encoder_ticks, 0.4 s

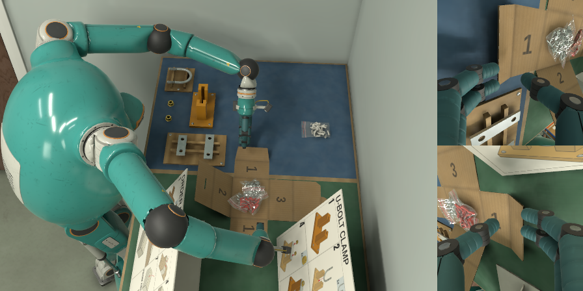R joints 86 115 -121 100 -21 41 -105, 324 -496 51, 33 48 -81, -44 -68 -58, 25, tips 0 -22 145, 12 21 147, -12 20 147. L joints 88 11 -71 48 -67 72 -77, 474 -156 51, -32 -50 -81, -43 -68 59, 25, tips 0 22 146, 12 -21 147, -12 -20 147. Torso joints 471. Base. Camera -184 -1197 1557, 30 55 -78, 88 -48 0
3026,3353,675,3189,1812,2517,850,25,0,-22,145,12,21,147,-12,20,147,3055,2179,1242,2589,1284,2866,1167,25,0,22,146,12,-21,147,-12,-20,147,471,0,0,2048

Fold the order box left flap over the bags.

3012,3385,677,3242,1785,2490,859,26,0,-22,145,12,21,147,-12,20,147,3076,2123,1250,2462,1293,2897,1106,25,0,22,145,12,-21,147,-12,-20,147,471,0,0,2048
